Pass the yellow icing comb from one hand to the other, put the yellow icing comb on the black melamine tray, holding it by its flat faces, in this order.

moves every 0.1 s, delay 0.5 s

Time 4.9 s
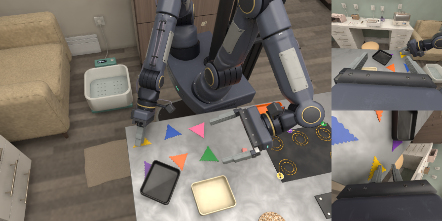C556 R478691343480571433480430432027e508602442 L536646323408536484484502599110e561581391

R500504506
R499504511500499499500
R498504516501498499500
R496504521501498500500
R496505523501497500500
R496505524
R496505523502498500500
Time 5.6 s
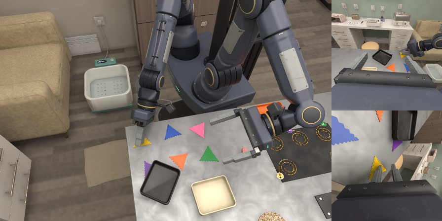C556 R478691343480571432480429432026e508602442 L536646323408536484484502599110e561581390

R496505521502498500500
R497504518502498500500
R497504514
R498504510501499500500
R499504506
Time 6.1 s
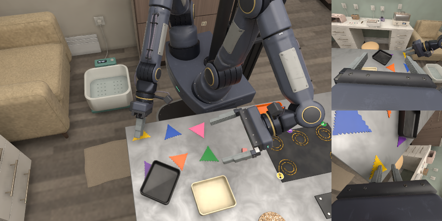C556 R476691352483570431483429432027e500598450 L536646323408536484484502599110e561581391

hold
R500504503
hold
R500499501500500500500
R500498502
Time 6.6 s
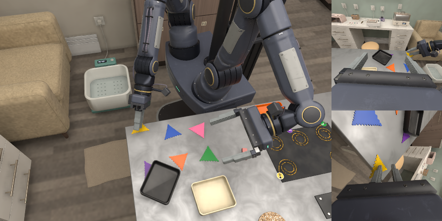C556 R475691359485570430485429431027e496595455 L536646323408536484484502599110e561581391

R500497504499500500500
R500492507496500501500
R500487509492500501500
R501489513488499502500
R501493517485499503500
R501496520483499503500
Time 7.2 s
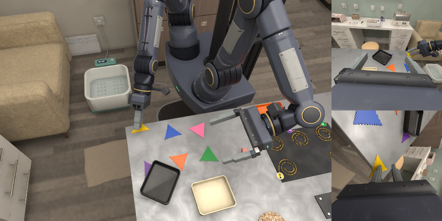C556 R475691360485570430485429431027e495595455 L536646323408536484484502599110e561581391

R502497521482498503500
R502499521482498504500
R502502519481499504500
R502507515481499503500
R501512510482498503500
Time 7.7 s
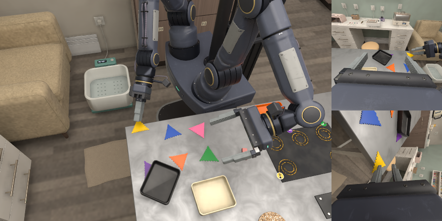C556 R475687366484555418489416446027e488594463 L536646323408536484484502599110e561581391

R501516507482498503500
R501517505484499503500e477545473
R501514504488499502500e485536479
R501509503492499502500
R500504502495500501500
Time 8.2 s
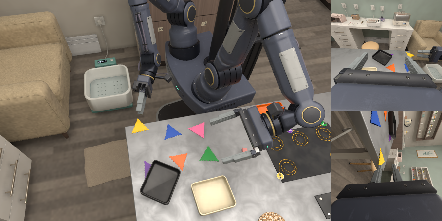C556 R476688375484524404495403476027e472603464 L536646323408536484484502599110e561581390

hold
hold
hold
R500500499
R500500496
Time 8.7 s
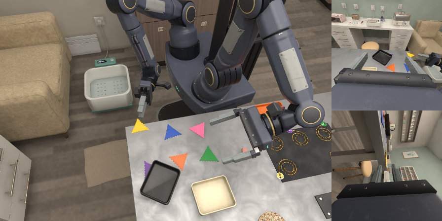C556 R476695377485502401500400498027e461621454 L536646323408536484484502599110e561580390

R499500492
R498500489
R498500487
R498500487499500501472
R499500490
R500500494
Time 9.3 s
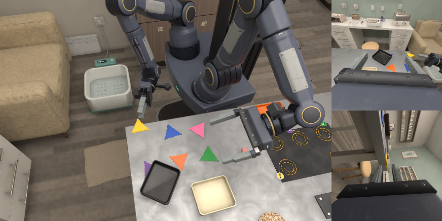C556 R476695376485501401499400499027e461623453 L536646323408536484484502599110e561580390

hold
hold
R500499501
hold
hold
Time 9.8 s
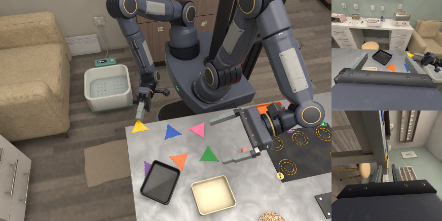C556 R475696369485500401500400500027e462625451 L536646323408536484484502599110e561580390

hold
hold
hold
R500496502501500499500 L498499503499501500500
R500492502502500498500 L495499505497503499500
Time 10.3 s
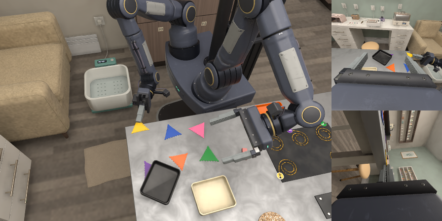C556 R475696368485500401500400500001e462625450 L536646323408536484484502599110e561580390

R500483502503499496500 L490499509495506498500
R500478502505499493500 L485499512493509497500
R500476500508499491500 L481498514491511496500
R501477498510499489500e515465525 L478498515490513495460
R502479495510499488500 L477499516490514495460
R503481493511499487500 L476499516489514495460
R503480493512499486500 L476499518489514495500
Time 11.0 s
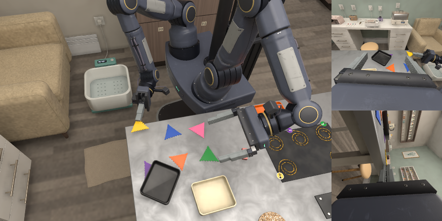C556 R475692368486503401497400497001e462620454 L533646325408536487488506599110e560580392

R503481494512499486500 L478500517489513495460
R502480493512499486500 L477499517489514495460
R503481493512499486500 L477499516489514495462
R503481493512499486500 L477499516489514495500
R503481494512499486500 L477500516490514496500
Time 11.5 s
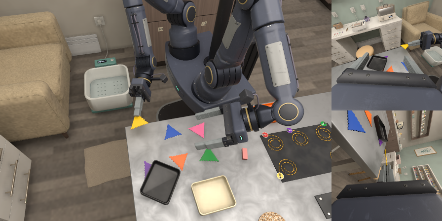C556 R475681366490523403477405480001e468604467 L521646332410543501513524596095e561580397

R503480494513499486500 L477500516490514496500
R504481494512499486500 L478501515490513495500e501500504
R504481494511498487500 L479504514490512496500
R503483495510498488500 L479507512492510497500
R503486497508499490500 L481509510494508497500
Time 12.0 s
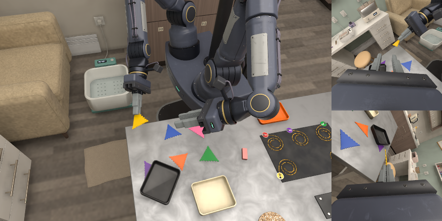C556 R476672362500545411455420460001e471598476 L509646340416553514539539583028e562579402

R503491499505499494500 L486510508495505498500
R502495500 L490508506497503499500
R501498501501500499500 L494505504
R501499501 L498502502499501500500
hold
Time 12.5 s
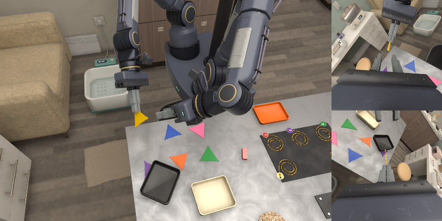C556 R477662358515561422439444444001e469599477 L496648347425562522559549564028e564580402

hold
hold
hold
hold
L501498502
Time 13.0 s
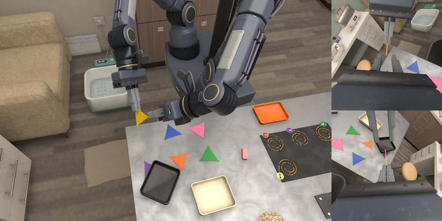C556 R478660358519564426436451441001e469599476 L491652349428565523564550558028e565580399

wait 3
L499501502
L498502502
L495505503
L492508504
L490510504500499499500
L490509504
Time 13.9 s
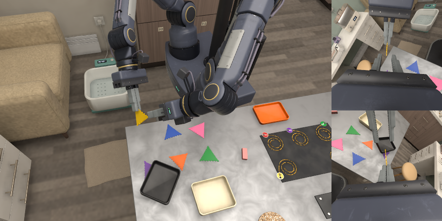C556 R478660358519564425436451441001e469599476 L491652350428565524564550558028e565580400

L490509504
L491508504500500500472
L493506504
L496504503
hold
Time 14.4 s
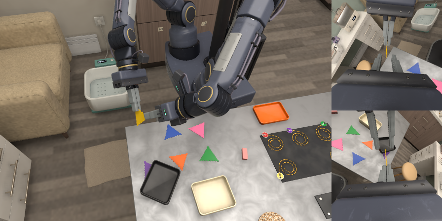C556 R478660357519564425436451441001e469599476 L488655350428565523564550558028e565580397

hold
hold
hold
R500499501500500500527
hold
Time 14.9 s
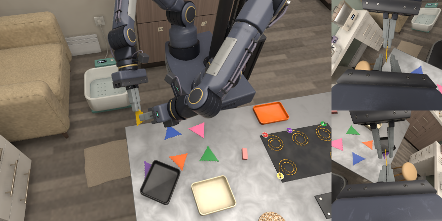C556 R478660357519564425436451441001e469599476 L484659352428566523564549559014e566581393

hold
hold
hold
hold
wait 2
R501498503
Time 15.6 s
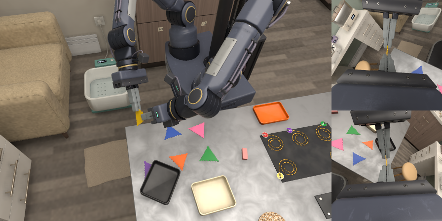C556 R478660358519564426436451441005e469599476 L483660352428566523564549559001e566581393

R500495506
R498491511 L501500500500499500500
R496487517 L501500498499498499500
R495484524e499494525 L502502494497495497500
R494484531e500493532 L503503489495492495500
R495488528e502494527 L503503490495492496500
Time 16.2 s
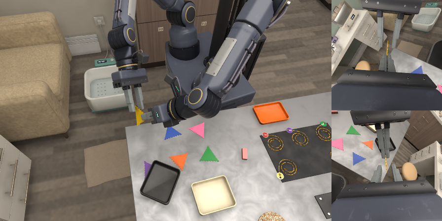C556 R478659358519564426436451441028e469599476 L484660352428566523564549559001e566581393

R499494515e502497514 Le505501500
R501498504500500500500e500500503 L501500499e510502494
Le511503492
Le510503493
Le509503494
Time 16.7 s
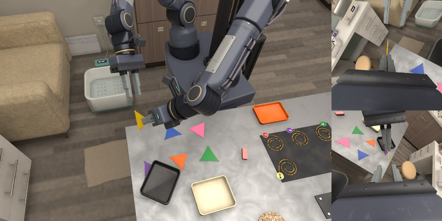C556 R475653369519564425436451441028e469596487 L484661348430570514561549562001e565580394

Le509503494
Le509503494
Le508502494
Le508502493
Le508503494
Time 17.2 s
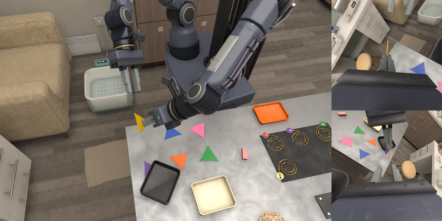C556 R475652371519564425436451441028e470595491 L484661347430571512561550562001e569581393

Le507504494
Le507504494
Le507503494
Le508503493
Le508504493
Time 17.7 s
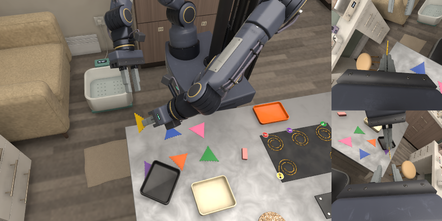C556 R475652371519564425436451441028e470595491 L484661347430571512561550562001e574583390

Le508505493
Le508505493
Le509505492
Le509505491
Le509506491
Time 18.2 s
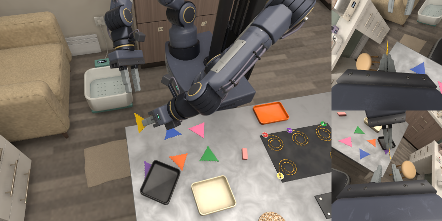C556 R475652371519564425436451441028e470595491 L484661347430571512561550562001e578584387

Le510507490
Le511508489
Le511509488
Le511510488
Le511511487
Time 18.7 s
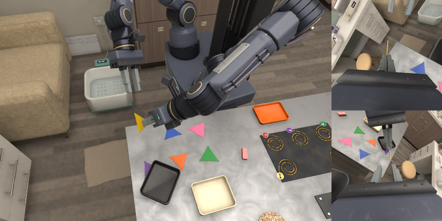C556 R475652371519564425436451441028e470595491 L484661347430571512561550562001e583587383

Le512512486
Le512513485
Le512514484
Le511516483
R500499503500500500540 L501500501500499499500e510515485
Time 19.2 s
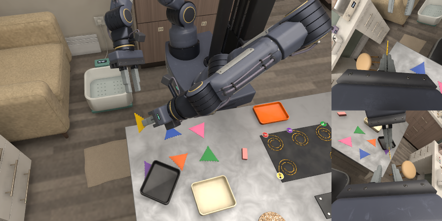C556 R475652371519564425436451441028e470595491 L484661347430571512561550562001e589591377

R498496518500500500540 L503503493497495496500e501502498
R495491535500500500540 L504505485493489494500
R493489545499500500540 L505506481491486492500
R493490542500500500540 L506507480491485492500
R495492532500500500540 L507507478490485492500
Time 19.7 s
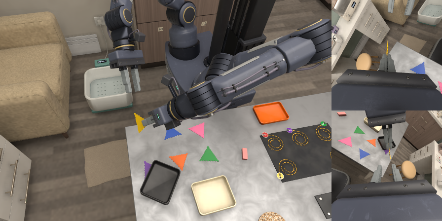C556 R475652371519564425436451441028e470595491 L484661347430571512560550562001e595598369

R498494520500500500540 L507507479490486492500
R499497511500500500540 L506506479491486492500
R500499504500499500540 L507506479491485491500
R501500501500499500540 L507506479491485491500
R501500501500500500540 L508506479491485492500
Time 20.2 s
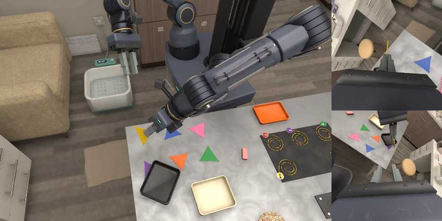C556 R472648389519564425436450442030e474593506 L487665338439579488553551568001e590593374

R501499501500501500534 L508505479491485492500
L508505480490485492500
L508505480491486492500
L508506480491486492500
L508509480491487493500
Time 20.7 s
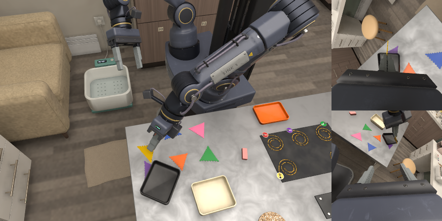C556 R471647392519564425436450441083e476592511 L490668327459583462543555572001e579586380

L507513481493488494500e464498497
L506515486496492495500e462497506
L503509492497496497500e464495518
L504502494497497499500e470495522
L504500493497497499500e475497518
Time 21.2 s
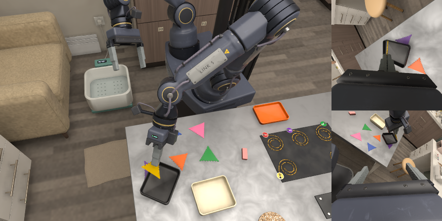C556 R471647392519564425436450442110e476592511 L493672316483579441533561572001e566584378

L503502493498497499500e476500512
L502504494499498499500e478501510
L502504496499498499500e480501509
L502502498
hold
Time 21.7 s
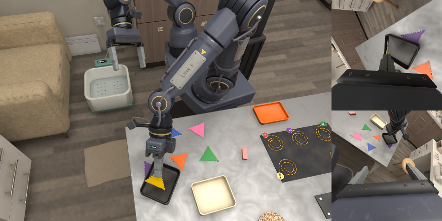C556 R471647392519564425436450442110e476592511 L496677309495575434528564571001e548582382

hold
L501500501
hold
L501503500499501500500
L501506500499502500500e486502507
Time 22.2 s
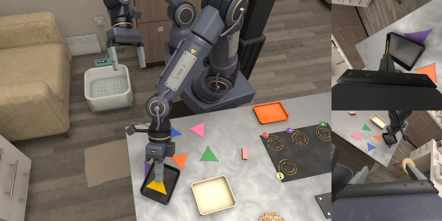C556 R471647392519564425436450442110e476592511 L496679306499574433527565571001e538583387

L500512499499503500500e474505512
L499515498500505500500e465508515
L500515498500504500500
L501511500499503500500
R501500501 L501508501e481507508
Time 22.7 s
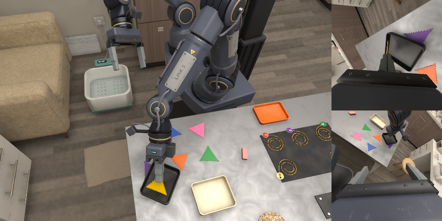C556 R471647392519564425436450442110e476592511 L496680306498574432528566570001e537583387

Le487505505
L501501500
hold
hold
hold
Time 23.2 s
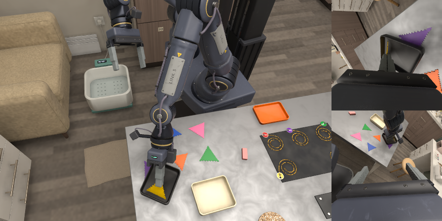C556 R471647392519564425436450442110e476592511 L496687305494573432532566568001e522587394

hold
L501500501500500500527
hold
hold
hold
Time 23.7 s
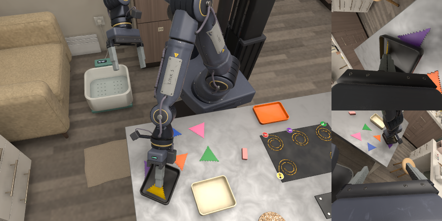C556 R471647392519564425436450442110e476592511 L496688305494573432532566568001e519588395

L501499500
hold
hold
L501500502
L502500505e498501504
